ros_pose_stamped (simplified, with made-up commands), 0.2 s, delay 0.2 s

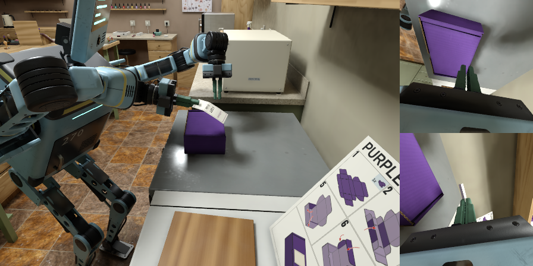R 544 97 191, 93 32 -19, 19 3 98, 0. L 554 280 156, 18 -33 -93, 92 39 3, 5. Base. Camera 865 -587 491, -36 80 -48, 91 41 0
right_pose: {position: {x: 0.5439, y: 0.0975, z: 0.1908}, orientation: {x: 0.458, y: 0.622, z: 0.524, w: 0.359}}
right_gripper: {position: 0.0001}
left_pose: {position: {x: 0.5541, y: 0.2797, z: 0.1564}, orientation: {x: 0.543, y: 0.817, z: -0.092, w: 0.169}}
left_gripper: {position: 0.0054}
base: {forward: 0.0000, left: 0.0000, turn_left: 0.000}

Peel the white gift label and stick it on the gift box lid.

right_pose: {position: {x: 0.5075, y: 0.1639, z: 0.1926}, orientation: {x: 0.378, y: 0.675, z: 0.565, w: 0.287}}
right_gripper: {position: 0.0000}
left_pose: {position: {x: 0.5542, y: 0.2797, z: 0.1562}, orientation: {x: 0.543, y: 0.817, z: -0.093, w: 0.169}}
left_gripper: {position: 0.0077}
base: {forward: 0.0001, left: 0.0000, turn_left: 0.000}
